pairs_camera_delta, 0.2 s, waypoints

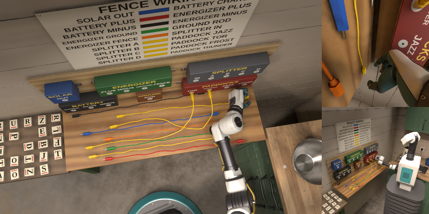R 382 -46 1309, 77 -15 63, -38 -89 25, 28, tips 15 17 124, 15 77 126, 6 43 74, -10 40 66, -21 39 60. Base. Camera 1293, 0 -27 -96

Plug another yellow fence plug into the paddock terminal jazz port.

position x=+4 y=+2 z=-1 rotation rx=-0.1 ry=+0.5 rz=+1.9 grip=-18 thumb thumb_x=+1 thumb_y=+12 thumb_z=+1 index index_x=+0 index_y=-12 index_z=+0 middle middle_x=+0 middle_y=+0 middle_z=+0 ring ring_x=+0 ring_y=+0 ring_z=+0 little little_x=+0 little_y=+0 little_z=+0 | base forward=+0 left=+0 turn_left=+0.0
